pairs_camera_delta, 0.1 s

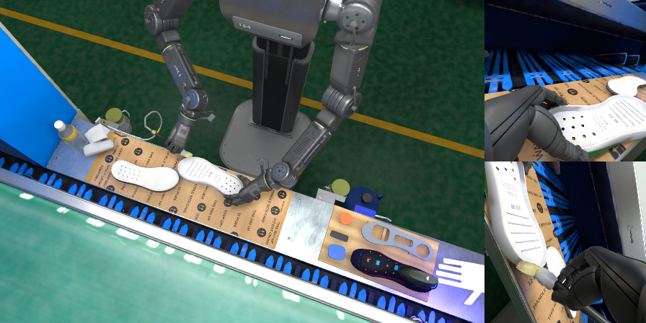R -235 -48 1287, -48 37 80, -14 86 -48, 10, tips 14 24 105, 19 47 105, 4 45 105, -10 43 102, -23 42 92. L -33 90 1280, -64 -12 75, 51 -80 30, 72, tips 14 3 104, 18 -80 106, 4 -82 105, -10 -81 102, -23 -77 91. Base. Camera 1252, -2 -36 -93

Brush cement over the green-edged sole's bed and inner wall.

R: position x=-14 y=+7 z=-3 rotation rx=+0.2 ry=+0.1 rz=+0.9 grip=-10 thumb thumb_x=-6 thumb_y=+24 thumb_z=-9 index index_x=-2 index_y=-10 index_z=-4 middle middle_x=+0 middle_y=-8 middle_z=-4 ring ring_x=+1 ring_y=-5 ring_z=-2 little little_x=+1 little_y=+0 little_z=-1 | L: position x=+0 y=+0 z=+1 rotation rx=+0.3 ry=+0.0 rz=+0.0 grip=-16 thumb thumb_x=+0 thumb_y=-19 thumb_z=+1 index index_x=+0 index_y=+9 index_z=+0 middle middle_x=+0 middle_y=+5 middle_z=+1 ring ring_x=-1 ring_y=+4 ring_z=+1 little little_x=-2 little_y=-2 little_z=+0 | base forward=+0 left=+0 turn_left=+0.0
